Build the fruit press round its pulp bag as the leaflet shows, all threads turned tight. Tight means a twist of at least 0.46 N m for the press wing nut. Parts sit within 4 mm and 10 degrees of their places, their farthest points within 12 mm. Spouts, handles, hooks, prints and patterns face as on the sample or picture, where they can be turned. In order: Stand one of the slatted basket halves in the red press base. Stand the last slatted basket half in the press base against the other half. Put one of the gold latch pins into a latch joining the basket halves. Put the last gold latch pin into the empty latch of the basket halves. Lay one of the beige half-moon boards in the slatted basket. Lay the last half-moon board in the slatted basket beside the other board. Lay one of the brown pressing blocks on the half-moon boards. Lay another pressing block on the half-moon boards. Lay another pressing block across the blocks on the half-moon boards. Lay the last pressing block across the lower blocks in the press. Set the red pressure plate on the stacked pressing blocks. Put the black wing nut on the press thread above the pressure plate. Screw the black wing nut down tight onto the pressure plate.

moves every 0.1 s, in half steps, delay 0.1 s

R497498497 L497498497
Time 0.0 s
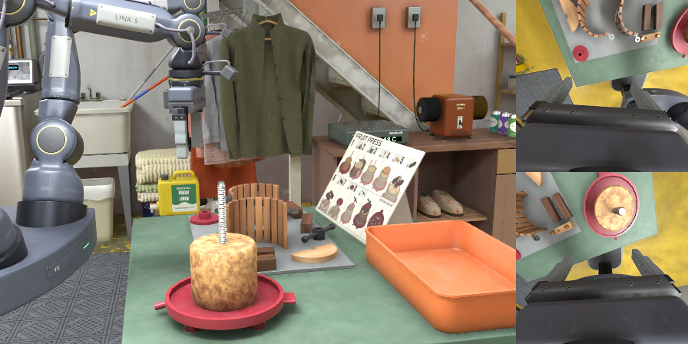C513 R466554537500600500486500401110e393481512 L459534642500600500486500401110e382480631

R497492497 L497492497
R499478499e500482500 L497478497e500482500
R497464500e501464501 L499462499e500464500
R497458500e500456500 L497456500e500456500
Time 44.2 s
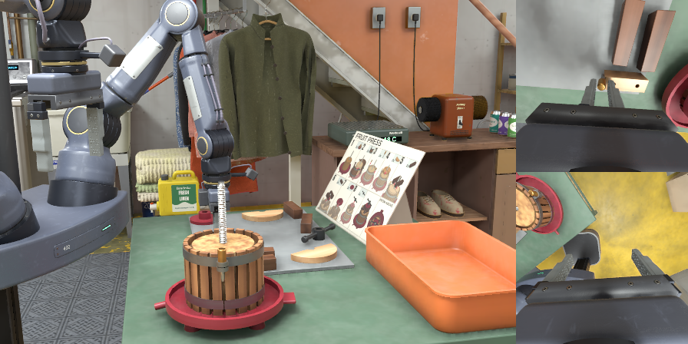C513 R431543462500600500466500406110e359469487 L475618593500600500517500401014e456487615

hold
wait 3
L499478501
L499456501e470478532
L497444500
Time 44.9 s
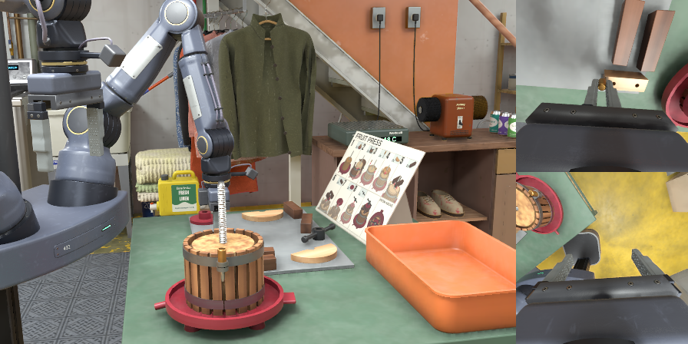C513 R432543462500600500466500406110e359469487 L475615593500600500517500401014e452484619

L499442499
L503444480
L504448459
L506450438
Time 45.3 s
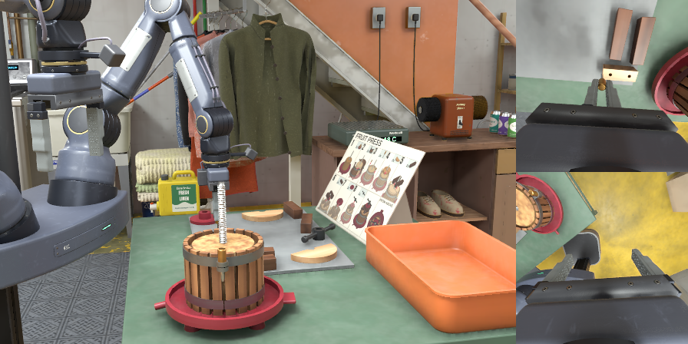C513 R431543462500600500466500406110e359469487 L476603590500600500517500401014e444479621

L510450422
L510450414
L509452412
L509454412
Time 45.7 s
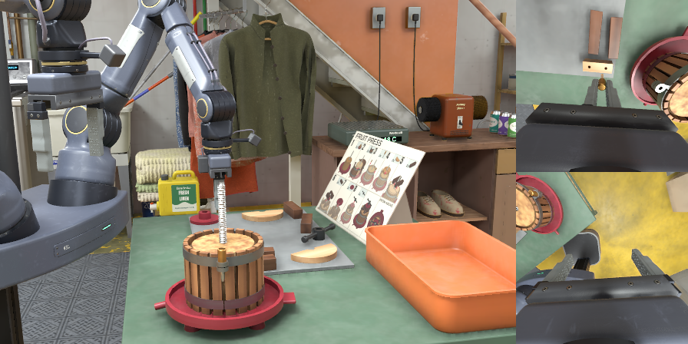C513 R432543462500600500466500406110e359469487 L478592573500600501517500401014e444478615

L510456414
L509460415
L507468422
L506484443
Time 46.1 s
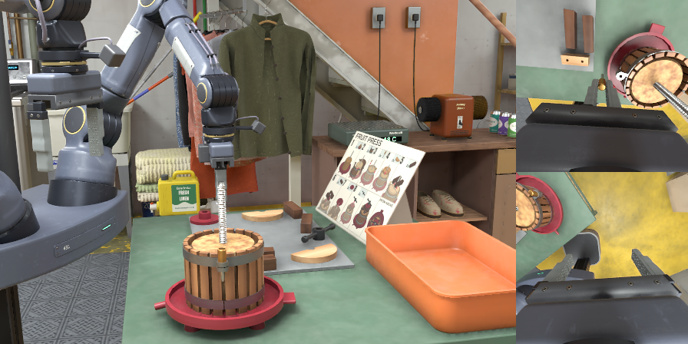C513 R431543462500600500466500406110e359469487 L480583554500600500517500401014e446479606

L504496465
L501502484
hold
hold
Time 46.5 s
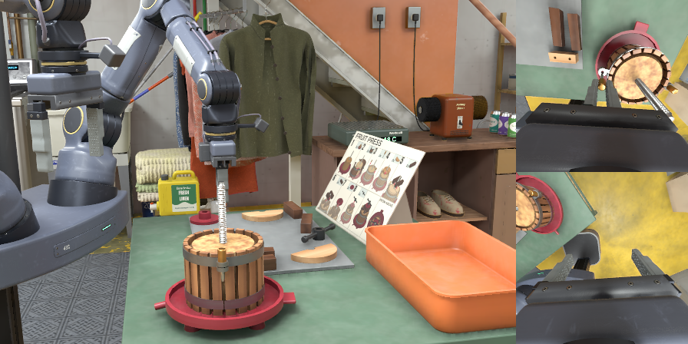C513 R431543462500600500466500406110e359469487 L481582547500600500517500401014e447480603

hold
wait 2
L499498504
hold
hold
